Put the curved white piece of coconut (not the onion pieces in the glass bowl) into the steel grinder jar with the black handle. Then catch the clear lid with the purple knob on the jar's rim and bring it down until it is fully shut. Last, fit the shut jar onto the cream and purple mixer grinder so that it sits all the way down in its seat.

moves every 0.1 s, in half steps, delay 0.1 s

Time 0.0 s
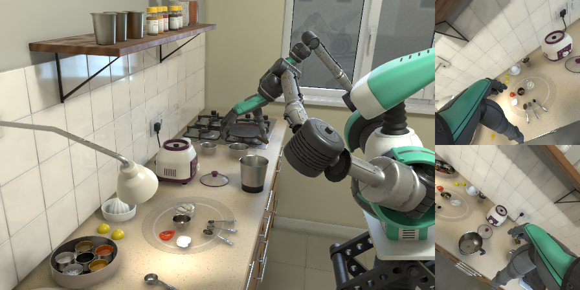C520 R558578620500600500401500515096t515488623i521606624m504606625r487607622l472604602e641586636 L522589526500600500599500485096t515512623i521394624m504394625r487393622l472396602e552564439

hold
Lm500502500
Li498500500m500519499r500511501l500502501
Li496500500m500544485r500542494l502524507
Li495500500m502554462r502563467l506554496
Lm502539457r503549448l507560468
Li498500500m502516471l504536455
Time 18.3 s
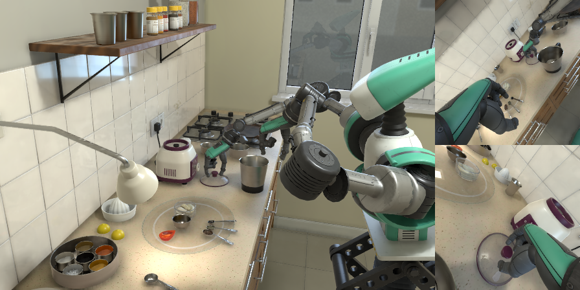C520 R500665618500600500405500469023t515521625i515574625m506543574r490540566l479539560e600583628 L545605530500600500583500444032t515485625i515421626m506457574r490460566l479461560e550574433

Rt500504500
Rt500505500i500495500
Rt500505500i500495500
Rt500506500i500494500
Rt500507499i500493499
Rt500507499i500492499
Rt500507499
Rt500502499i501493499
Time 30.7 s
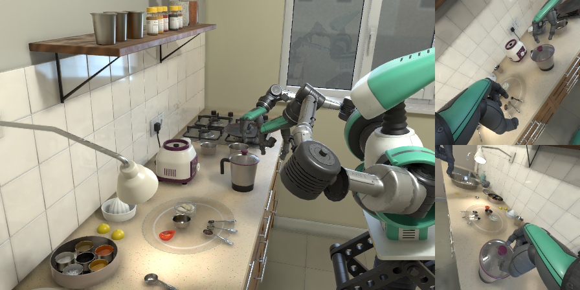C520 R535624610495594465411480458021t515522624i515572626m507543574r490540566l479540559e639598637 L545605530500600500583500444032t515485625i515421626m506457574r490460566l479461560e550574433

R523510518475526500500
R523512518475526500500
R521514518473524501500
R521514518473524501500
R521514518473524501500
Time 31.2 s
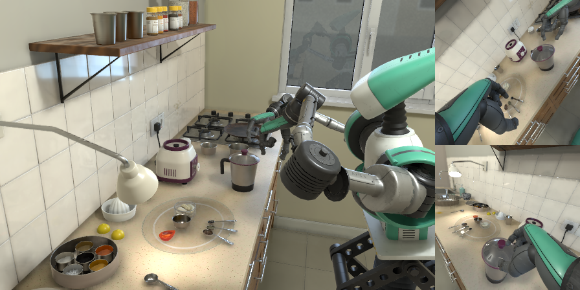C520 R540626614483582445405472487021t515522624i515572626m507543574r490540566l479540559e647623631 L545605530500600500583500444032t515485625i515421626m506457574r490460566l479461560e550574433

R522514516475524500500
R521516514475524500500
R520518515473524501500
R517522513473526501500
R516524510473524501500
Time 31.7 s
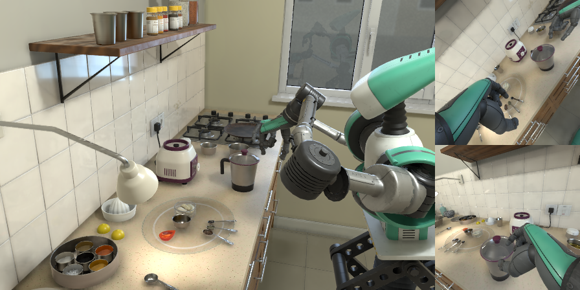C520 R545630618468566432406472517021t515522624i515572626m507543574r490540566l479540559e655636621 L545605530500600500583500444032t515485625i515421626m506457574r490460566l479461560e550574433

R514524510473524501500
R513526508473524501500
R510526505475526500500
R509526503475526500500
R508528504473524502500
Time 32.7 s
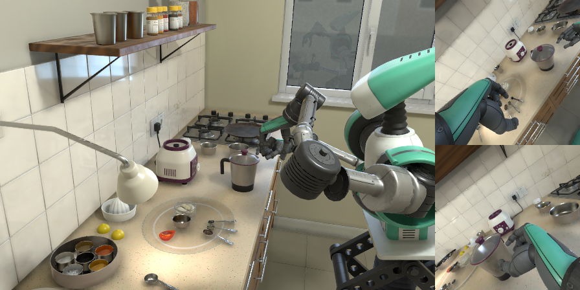C520 R549643621433528431427492568021t515522624i515572626m507543574r490540566l479540559e670650598 L545605530500600500583500444032t515485625i515421626m506457574r490460566l479461560e550574433

R501522497481518500500
R502510499492508501500
hold
hold
R500498500
hold
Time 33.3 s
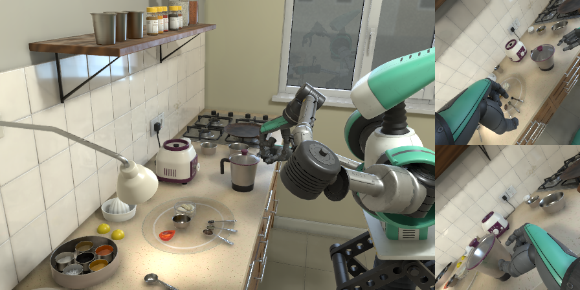C520 R549647620426521436434500575021t515522624i515572626m507543574r490540566l479540559e673651591 L545605530500600500583500444032t515485625i515421626m506457574r490460566l479461560e550574433

hold
Rt500498500i500503500m499500501
Rt500485502i500518499m499503511r500500506l500499501
Rt500464497i500536494m497527535r499507527l501498514
Rt500452486i502548484m497565537r495545547l497519540
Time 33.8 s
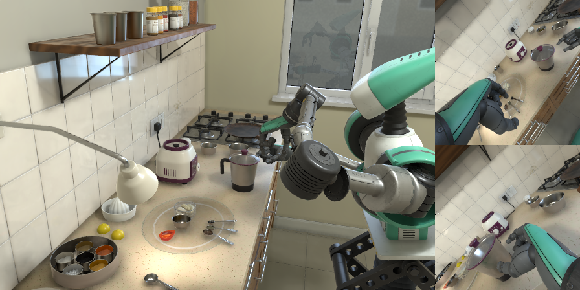C520 R549647620426521436434500575050t515505626i515591624m505549591r491540577l479538564e673651591 L545605530500600500583500444032t515485625i515421626m506457574r490460566l479461560e550574433

Rt500461483i506534486m499578519r495580533l492562539
Rt497477485i506520488m501554499r497575509l490581509
Rt500491492i503509494m501523494r503545491l494560485
Rt501496496m500509496r503517492l499525484
Rr503507496l500508493
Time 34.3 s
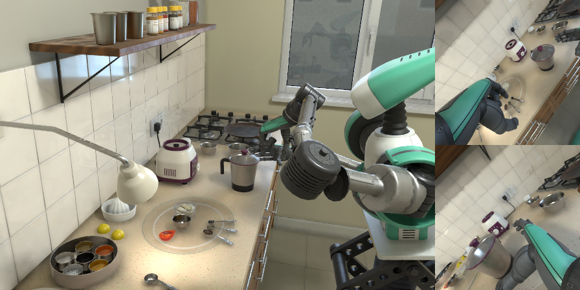C520 R549647620426521436434500575096t514465607i521629608m504626610r486626608l469619590e673651592 L545605530500600500583500444032t515485625i515421626m506457574r490460566l479461560e550574433

R494504496t500504504i500495505m500497504r501496504l502498502
R483510487i500494505m500495504r500495504
R472514478t500504504i500493505m500495504r500495504l501498502
R460520469t500504503i500496503m500497503r500497502
R453524461i501500500m500500501
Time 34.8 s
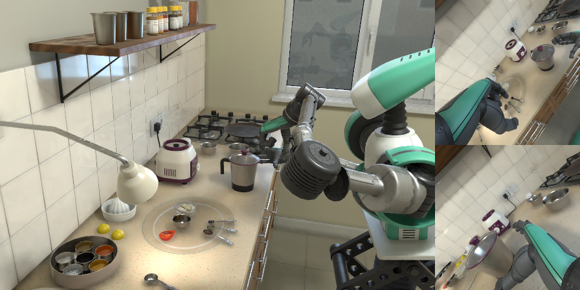C520 R545649617426521436434500575096t515468611i521623613m504624614r487624610l472617592e672652592 L545605530500600500583500444032t515485625i515421626m506457574r490460566l479461560e550574433

R453522459t500505503i500496502m500498501r500499501
R456518462t500499500i500499500m500499500
R461512466t500503501i500497501m500497501
R470508472t500510505i500494503m500496502
R476504478t500501501i500501500m500499500
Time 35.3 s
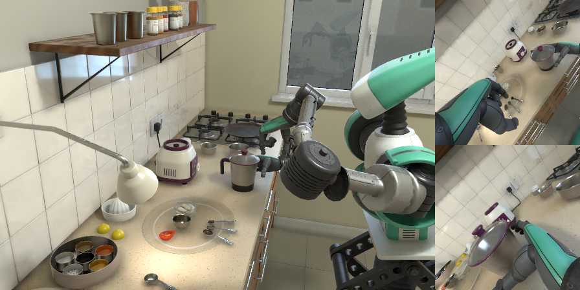C520 R533654606426521436434500575096t515473614i521620614m504621615r488623611l472618592e665655594 L545605530500600500583500444032t515485625i515421626m506457574r490460566l479461560e550574433

R485500486t500505502i500500501m500499500
Rt500511504i500496502m500497501
Rt500495497i500502499m500502500
R500500500m500503499
hold
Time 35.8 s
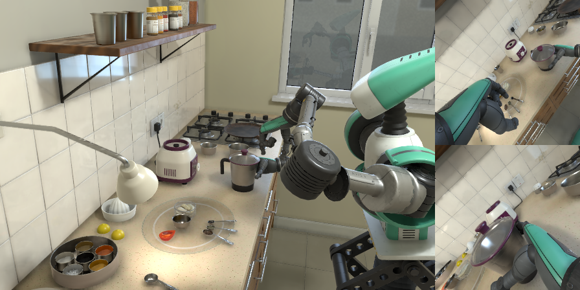C520 R530654604426521436434500575096t515478617i521619615m504620616r488623611l472618592e662657593 L545605530500600500583500444032t515485625i515421626m506457574r490460566l479461560e550574433

Rt500502502i500496503m500496504r500495504l500495505
Ri500496503m500496503
Ri500495504m500495504r500495504l500495504
Rt500503501i500495503m500494503r500495504l500495504
Ri500495503m500495503r500494503l500493505
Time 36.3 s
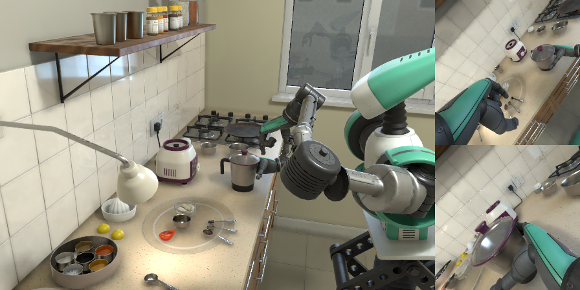C520 R530655604426521436434500575096t515477617i521616618m504617619r488617616l472610598e662657593 L545605530500600500583500444032t515485625i515421626m506457574r490460566l479461560e550574433

Rt500502501i500495503m500495503r500493504l500492505
Rt500503502i500501500m500496503r500494503
Rt500503502i500501499m500495503r500495503
Rt500503502m500495502r500495502
Rt500505503m500494501r500495501
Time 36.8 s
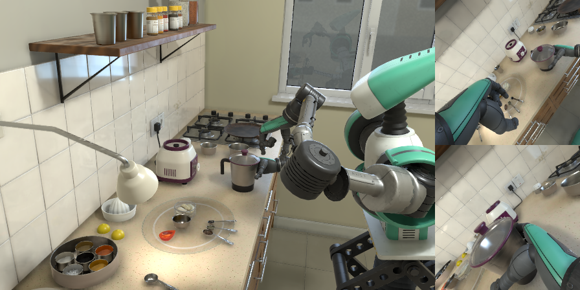C520 R530655604426521436434500575096t515482620i521613620m504609624r488608621l472601604e662657593 L545605530500600500583500444032t515485625i515421626m506457574r490460566l479461560e550574433

Rt500505503m500495501r500495500l500504498
Rt500506503i500501500m500499501r500496500
Rt500506502m500499500r500495500
Rt500501500r500498500
Rt500514503i500493502m500496500r500503500l500499500
Rt501529504i500486504m500491501l500499501
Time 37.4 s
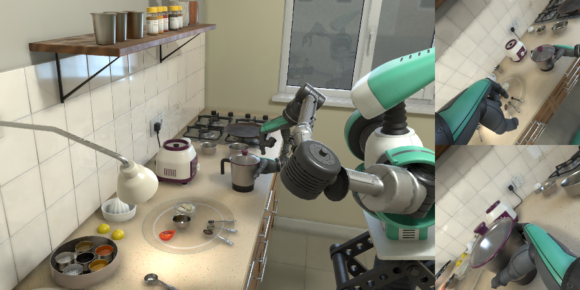C520 R530655604426521436434499575096t515489623i521614619m504605625r488602621l472605602e662657593 L545605530500600500583500444032t515485625i515421626m506457574r490460566l479461560e550574433

Rt501540502i499481505m500488501r500502500
Rt501534501m500484501r500495501l500501499
Rt501536501i500481505m500480500r500493501l501500500
Rl500501500
hold
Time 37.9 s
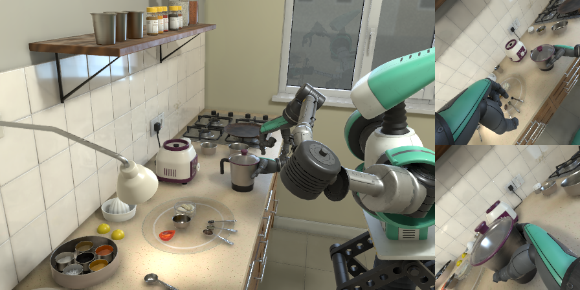C520 R530655604426521436434499575095t515497625i521609621m504605625r487604621l472605602e662657593 L545605530500600500583500444032t515485625i515421626m506457574r490460566l479461560e550574433

Rl500498501
Rl500498501
R500494500l500497502
R500484500499502498500
R501470502
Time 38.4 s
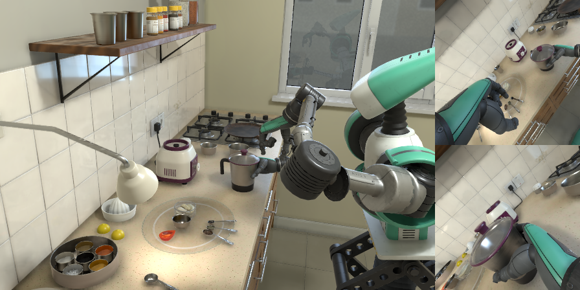C520 R530654604426521436434500575096t514496625i521608621m504605625r487603621l473600605e662657593 L545605530500600500583500444032t515485625i515421626m506457574r490460566l479461560e550574433

R501456502
R496442501
R487426504
R473416507
R461418511
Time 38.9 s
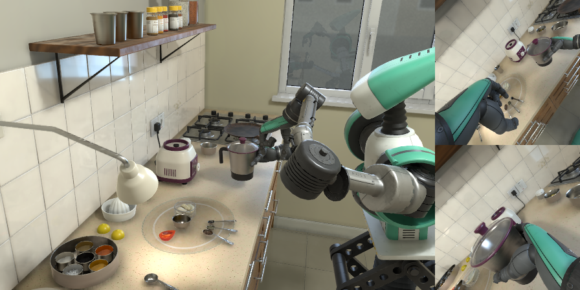C520 R528640605426521436435500576095t513496625i520608622m503605625r487603621l472600605e658658595 L545605530500600500583500444032t515485625i515421626m506457574r490460566l479461560e550574433

R449424513500502500500
R438432516502508499500
R430440519502514499500
R426448518502514499500
R422456519502514499500
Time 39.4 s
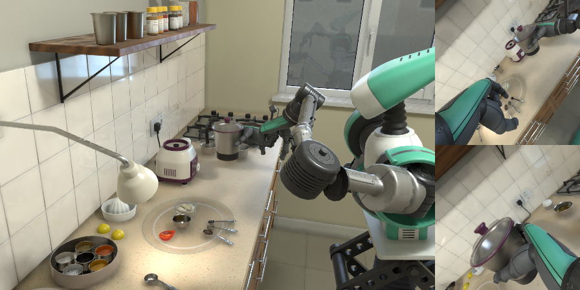C520 R511622609423522441439501579095t513496625i520608622m503604625r487603621l472600605e637658604 L545605530500600500583500444032t515485625i515421626m506457574r490460566l479461560e550574433

R418462521501514497500
R416468519501514497500t504536501r501494501l500499500
R416470519504514499500
R416472519504514499500l500503499
R416474519501516497500r501494501l499507497
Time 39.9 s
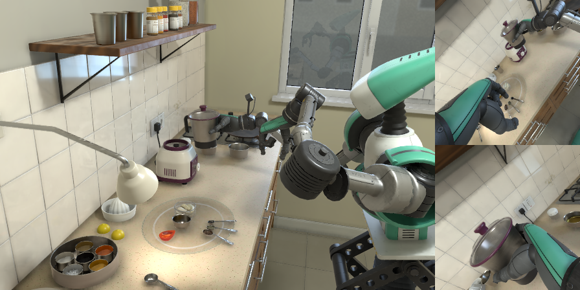C520 R488613616416525451449500586095t514496625i520608622m503604625r487603621l472599605e611652605 L545605530500600500583500444032t515485625i515421626m506457574r490460566l479461560e550574433

R415476518501516497500
R413480518504514499500t502536501l500501500
R419486516504512499500l500498501
R432498512502510499500
R454506509502508499500l500501499
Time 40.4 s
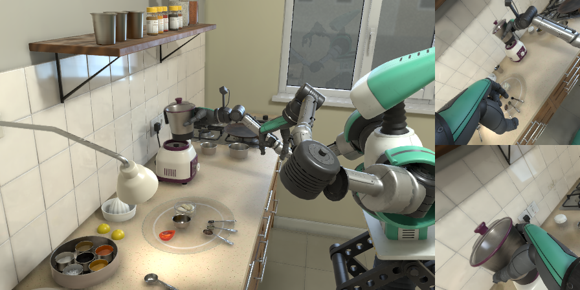C520 R465609622412528462461500592095t515496625i520608622m503604625r487603621l472602603e590641601 L545605530500600500583500444032t515485625i515421626m506457574r490460566l479461560e550574433

R478514503502506499500
R494514500500504500500
R499508496500502500500t501536501i500483504r501493501l500502499
R501498497
hold
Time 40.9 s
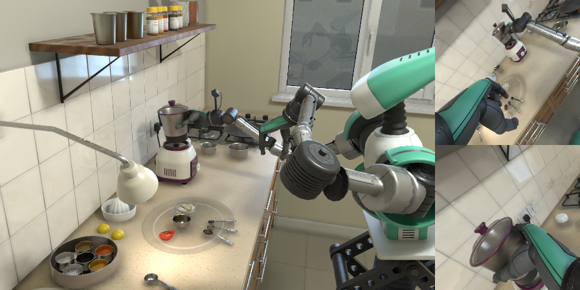C520 R460612623411528466464500593095t514496625i520608622m503604625r487603621l472605602e585639598 L545605530500600500583500444032t515485625i515421626m506457574r490460566l479461560e550574433

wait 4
R504494499
hold
hold
hold
R501502504502500499500m502480501
R501506508504500499500
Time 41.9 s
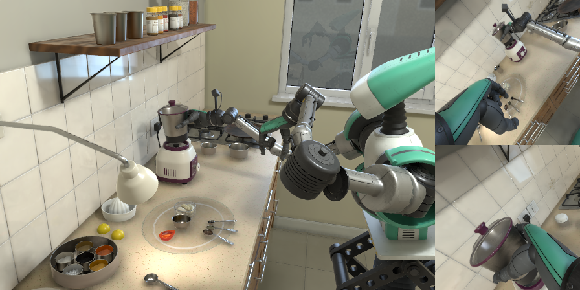C520 R460612623411529466464500593095t514496625i520608622m503604625r487603621l472605602e585639598 L545605530500600500583500444032t515485625i515421626m506457574r490460566l479461560e550574433

R502510506
R503512501
R502510499t501535501
R502506499
R496502495
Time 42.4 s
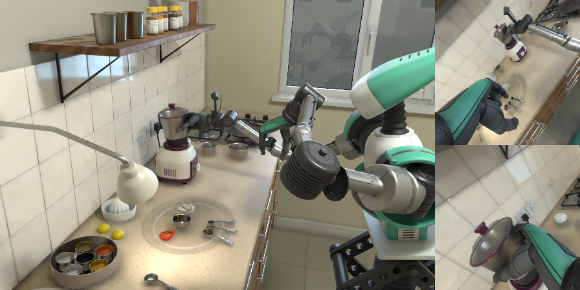C520 R460616624411530466464499593095t514496625i520608622m503604625r487603621l472605601e586640598 L545605530500600500583500444032t515485625i515421626m506457574r490460566l479461560e550574433

R489500493
hold
R499498498
R500502500501500502500 L502498499
R502506499499500504500
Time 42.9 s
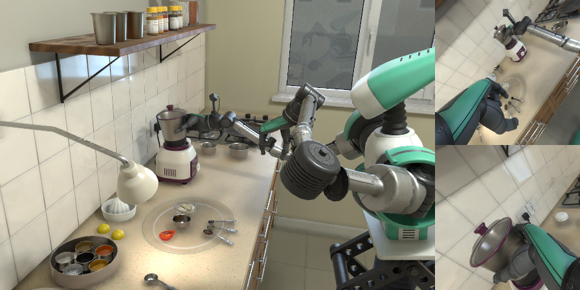C520 R458617624411530466464499593095t514495625i520607622m503604626r487602621l472605601e585639597 L545605530500600500583500444032t515485625i515421626m506457574r490460566l479461560e550574433

R506508500499500509500i500484504m502481500r501492502
R509510501496500512500
R511514503494500515500
R511514503496500514500r501493501e522520501
R509510501497500509500
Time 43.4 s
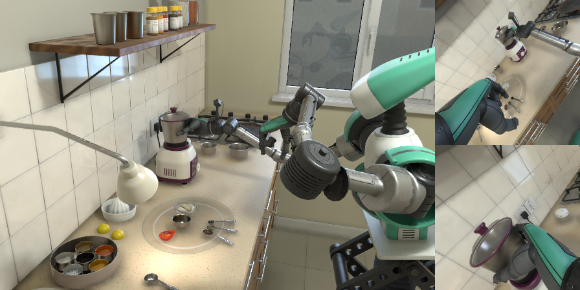C520 R460620624408521465464499593096t514495625i520607622m504604626r487602622l472605601e588643596 L545604530500600500583500444032t515485625i515421626m506457574r490460566l479461560e550574433

R504508499
R502504499
R500500500
R500498500
hold
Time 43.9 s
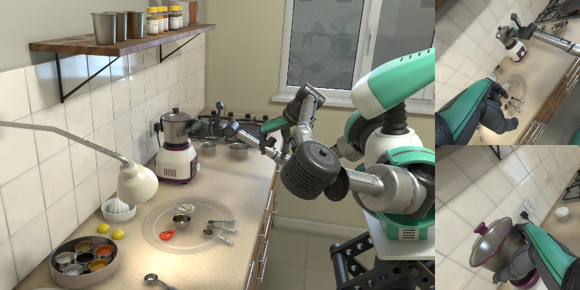C520 R461620624408518465464499593095t515495625i521607622m504604626r487602622l472605601e590645596 L545604530500600500583500444032t515485625i515421626m506457574r490460566l479461560e550574433

hold
Rt500517503i500492503m500490501r500496501
Rt501500500i500500501m500500501r500500501
Rt501500500i500501499m500501500r500501500l500501499
Rt500501500i500500499m500501500r500502500l500502499
Rt500500501i500501498m500502499r500502500l500503498
Rt500499500i500503498m500503499r500503500l500503498
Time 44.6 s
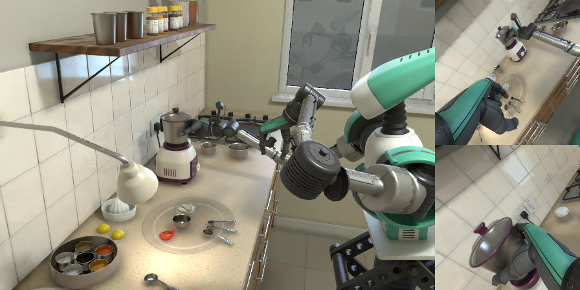C520 R461620624408518465464499593096t514491624i521610620m504606626r487605622l471608600e590645596 L545604530500600500583500444032t515485625i515421626m506457574r490460566l479461560e550574433

Rt500490496i500510494m500509495r500510495l501505496
R503498501t501481490i500517489m500513491r500514492l500511491
R513498506t503478486i500515489m500511492r501510493l498513488
R527500510t503489493i500508495m500507495r500508494l498508492
R539496515t501498499i500501500r500505496l499503497
